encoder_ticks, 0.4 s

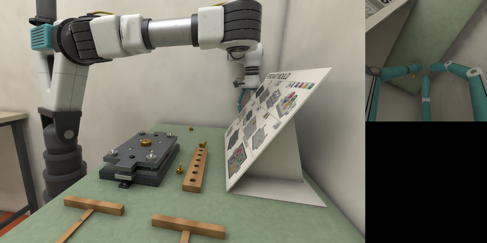R joints 108 71 -105 96 89 -85 0, 587 -514 875, 5 -5 -100, 90 42 3, 17, tips 0 -15 199, 12 7 200, -13 7 199. Torso joints 273. Base. Camera -251 -729 1066, 79 56 -24, 58 -81 2
3276,2853,855,3145,3063,1085,2052,17,0,-15,199,12,7,200,-13,7,199,273,0,0,2048

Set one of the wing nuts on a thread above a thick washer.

3269,2840,857,3086,3064,1060,1960,17,0,-15,200,13,7,200,-13,7,200,273,0,0,2048
